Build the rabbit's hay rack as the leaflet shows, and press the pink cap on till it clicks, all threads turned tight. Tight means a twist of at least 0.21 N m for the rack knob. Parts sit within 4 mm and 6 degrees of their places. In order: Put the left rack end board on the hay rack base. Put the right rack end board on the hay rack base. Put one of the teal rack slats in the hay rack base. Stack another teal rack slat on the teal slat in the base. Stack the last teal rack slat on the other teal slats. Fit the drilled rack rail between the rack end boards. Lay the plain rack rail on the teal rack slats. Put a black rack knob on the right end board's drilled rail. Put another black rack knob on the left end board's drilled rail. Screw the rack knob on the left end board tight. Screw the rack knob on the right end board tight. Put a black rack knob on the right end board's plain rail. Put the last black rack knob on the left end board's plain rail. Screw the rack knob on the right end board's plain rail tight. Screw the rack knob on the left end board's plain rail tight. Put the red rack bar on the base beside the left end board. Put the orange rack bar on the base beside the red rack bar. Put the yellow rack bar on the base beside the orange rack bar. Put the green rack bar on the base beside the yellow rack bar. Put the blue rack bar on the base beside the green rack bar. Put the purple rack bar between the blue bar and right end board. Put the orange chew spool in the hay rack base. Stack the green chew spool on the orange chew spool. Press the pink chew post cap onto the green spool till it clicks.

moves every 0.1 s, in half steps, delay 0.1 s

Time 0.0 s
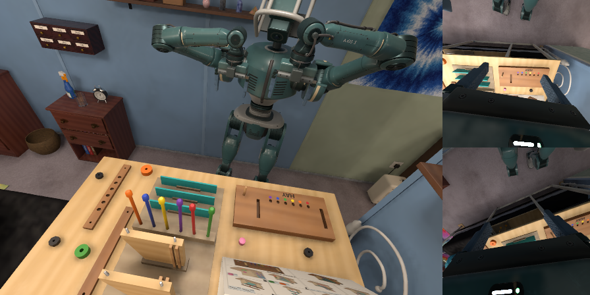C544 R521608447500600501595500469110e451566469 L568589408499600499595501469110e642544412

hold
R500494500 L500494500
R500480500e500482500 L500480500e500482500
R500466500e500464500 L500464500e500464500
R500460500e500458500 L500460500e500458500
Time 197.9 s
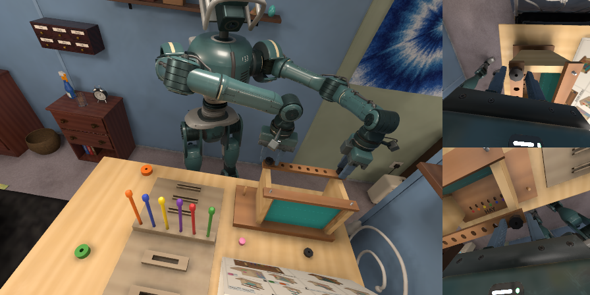C544 R554628369499600499401499514041e481560377 L618628362500600500476500403041e622588435

R501502498500390500500 L500500500500390500500
R503500500500392500500 L500500500500390500500e500498497
R502500501500390500500 L500500500500388500500
R502500501500390497500 L500500500500390500500
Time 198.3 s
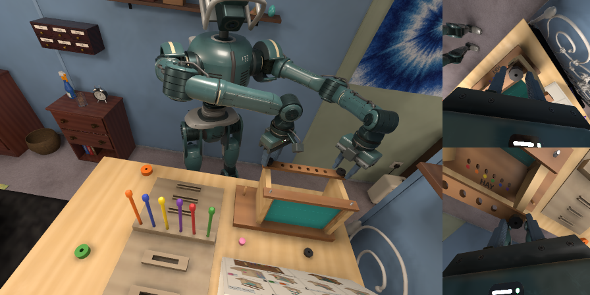C544 R555628369500600500424500436041e480564376 L618628362500600500557500418041e622589435

R502500501501390498500 L500500500500390500500
R500500500500390500500 L500500500500390500500
R502500501498388499500 L500500500500388500500e500502503
R502500501498388499500e498508499 L500500500500390500500
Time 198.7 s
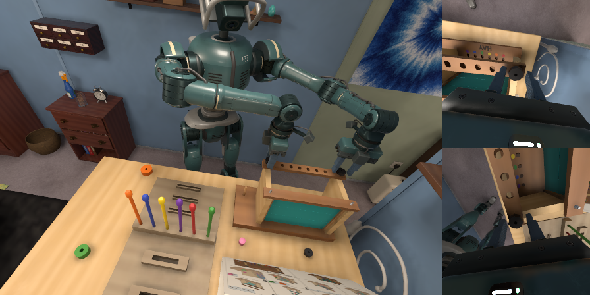C544 R555629369501600501498501400041e480568374 L618628362500600500599500488041e622590435

R499500502500390500500 L500498500500390500500
R499500502500390500500 L500500500500388500500
R499500502500390500500 L500502500500390500500
R500500500500390500500 L500500500500390500500
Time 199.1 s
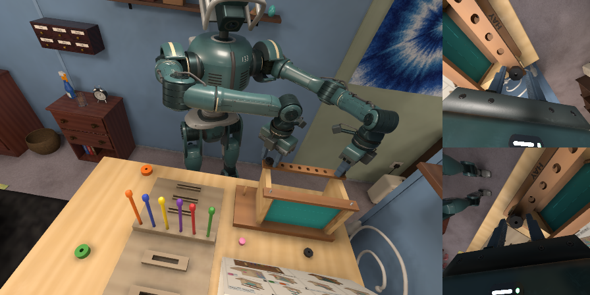C544 R555629370501600502573501432041e479570374 L619628362501600500575500567041e622591434

R500500500501390498500 L500500500500390500500e497506498
R499502502501390498500 L500500500498390499500
R499500502498388499500 L500500500498388499500
R499500502498388499500 L500500500500390500500e498502499
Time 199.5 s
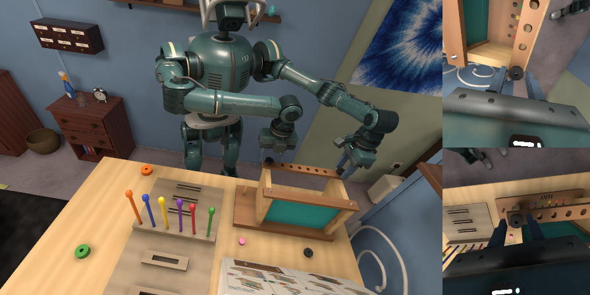C544 R555629370500600503599499510041e480573373 L618628362501600500499500600041e621593434

R497500500500390500500 L500500500500390500500
R498500499500404500500 L500500500500402500500
R500500500500424500500 L497500500500424500500
R500500500500454500500 L500500500500454500500
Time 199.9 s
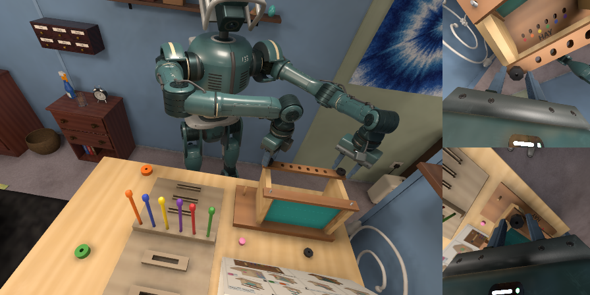C544 R554628370499600503569499572041e480575373 L618628362501600501435500576041e620594433

R500500500500480500500 L500500500500480500500
hold
hold
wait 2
R500500500500500500460 L500500500500500500460
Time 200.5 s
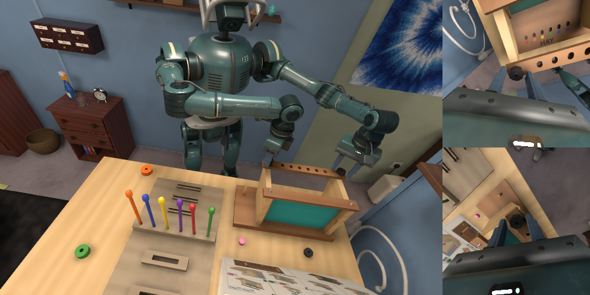C544 R554629370499600502553499585041e480576373 L618628362500600501420500560041e620595433

hold
hold
hold
hold
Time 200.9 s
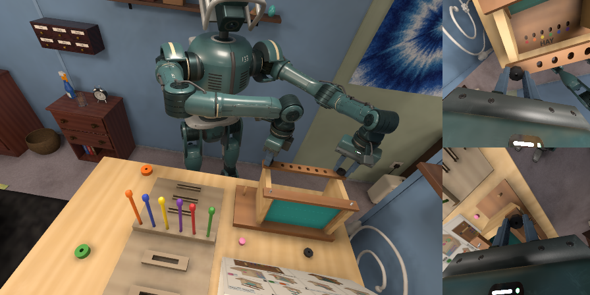C544 R554629370499600502553499585027e480576373 L618628362500600501420500560027e620595433

hold
R500500500500504500500 L500500500500504500500
R500500500500522500500 L500500500500524500500
R500500500500546500500e497492500 L500500500500546500500
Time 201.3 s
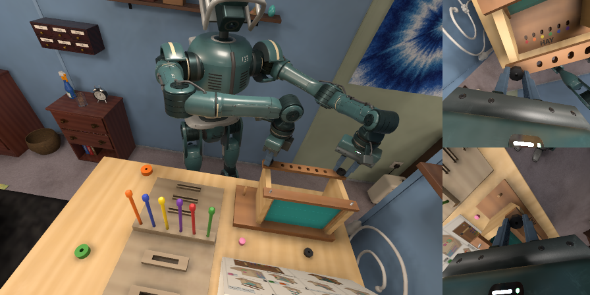C544 R554629370499600502554499584027e480576373 L618628362500600501421500561027e620595433

R500500500500574500500 L500500500500574500500
R500500500500596500500 L500500500500596500500
R501500498502604501500 L500500500500604500500e506488505
R501500498500604503500 L500500500500604500500
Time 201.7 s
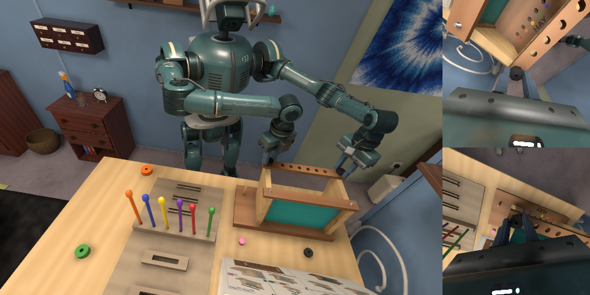C544 R554629370500600503593499537027e480574373 L618628362501600500472500596027e620594433

R503500500500608503500 L500500500502608501500
R500500500499608502500 L501500498502608501500
R500500500500606500500e496486502 L500500500500606500500
R500500497502606501500 L500500500500606500500
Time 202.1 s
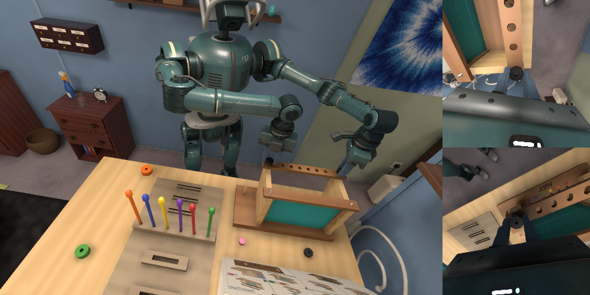C544 R555629370501600502591500458027e480572373 L618628361501600500551500586027e621592434

R500500497502606501500 L500500500502606501500
R501500498502606501500 L500500500502606501500e502490501
R498500499502606501500 L500500500501606498500
R498500499502606501500 L500500500501606498500
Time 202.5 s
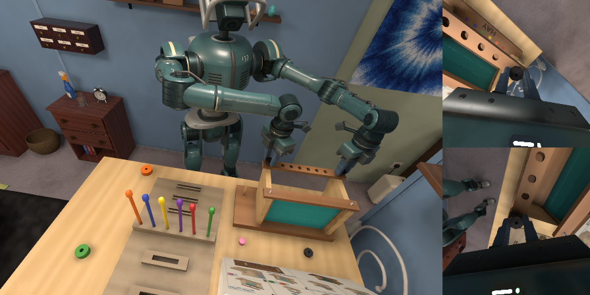C544 R555628369501600501532500405027e479570374 L618628361500600499597500523027e622591435

R498500499502606501500e503482505 L500500500501608498500
R500500500502606501500 L500500500501606498500
R500500500502606501500 L500500500501606498500
R498500499502606501500 L500500500501606498500e501486498
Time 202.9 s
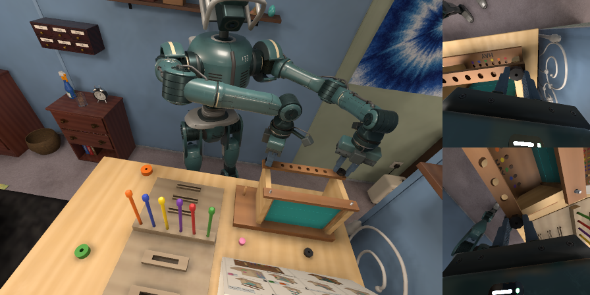C544 R555629369501600500453500412027e480566375 L618628361500600499583500445027e622590435

R498500499502606501500 L500500500501606498500
R498500499502606501500 L501500498500608500500
R497500500500606500500 L500500500500606500500
R497498500500604500500 L500500500501606498500
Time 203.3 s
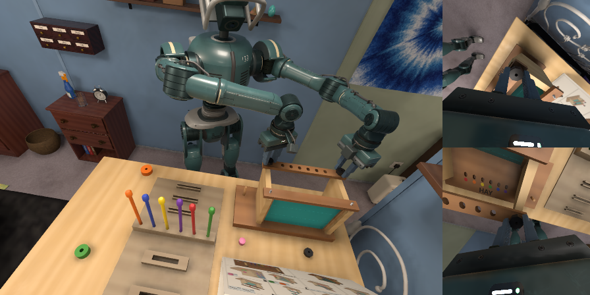C544 R555629369499600500404499473027e481563376 L618628361499600500517500401027e622588435

R500498500500582500500e504482508 L500500500500606500500
R500498500500560500500 L500500500500604500500
R500498500500532500500 L500500500500584500500
L500500500500564500500
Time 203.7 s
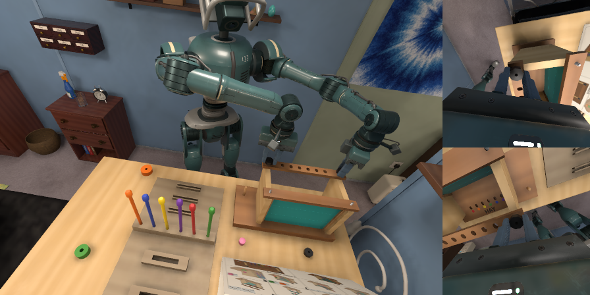C544 R554629369499600500404499528027e481560377 L618628361500600500444500417027e622588435

L500500500500536500500
hold
hold
R499498502500542500500
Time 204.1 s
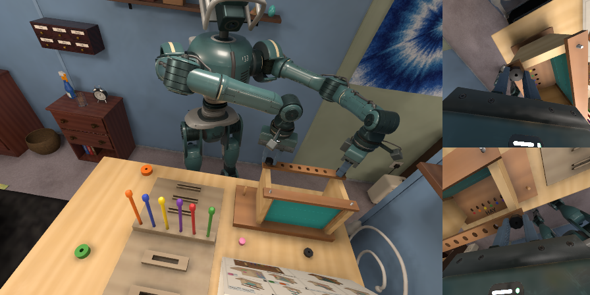C544 R554629369499600500404499529027e481560377 L618628361500600500428500430028e622588435

R499498502500578500500
R499498502500556500500
hold
hold
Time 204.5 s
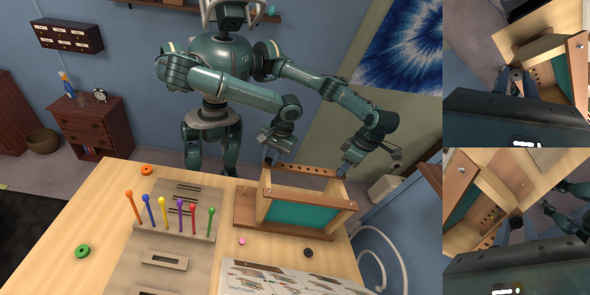C544 R554629369499600500422499563027e482558378 L618628361500600500428500430028e622588435

hold
R500498500500542500500
R499498502502578501500
R500498500502556501500
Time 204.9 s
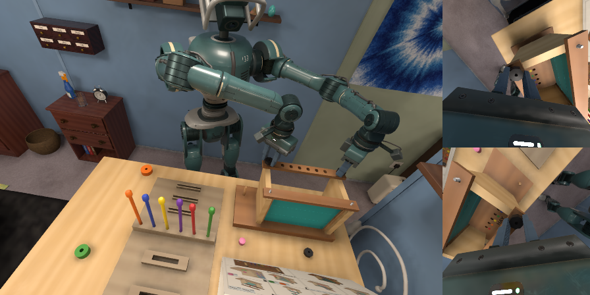C544 R554629369499600501431499573027e482558378 L618628361500600500428500430028e622588435

R500498500500520500500
R500498500500504500500
hold
R500498500500500500514
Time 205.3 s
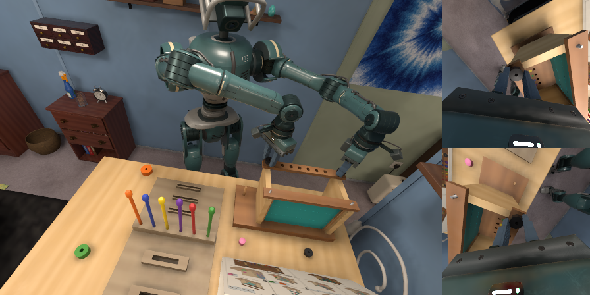C544 R554629369498600501452498588027e483557379 L618628361500600500428500430028e622588435

hold
hold
hold
R499502502500496500500
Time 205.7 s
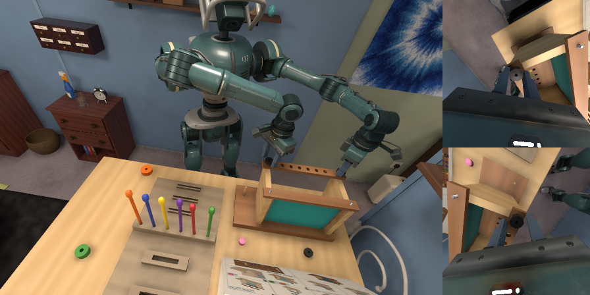C544 R554628369498600501452498588041e483557379 L618628361500600500428500430028e622588435

R500502500500478500500
R500500500500456500500
R500500500500430500500
R500500500500408500500
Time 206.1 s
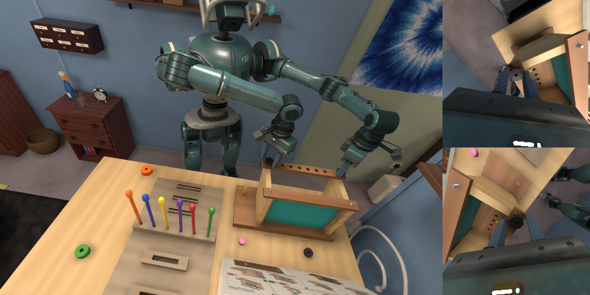C544 R554628369498600501437498578041e482558379 L618628361500600500428500430028e622588435

R501500498498400499500 L500500500500502500500
R501500498498398499500
R501500498500396500500e498510496
R501502498500398500500
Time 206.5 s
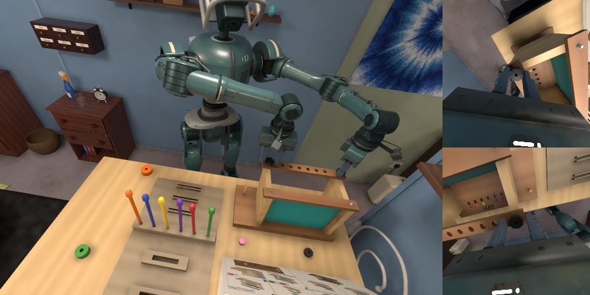C544 R554628369499600500400499505041e481561377 L618628361500600500428500431028e622588435

R502500501501398498500
R500500500500396500500
R502500501498398499500
R502500501498402499500
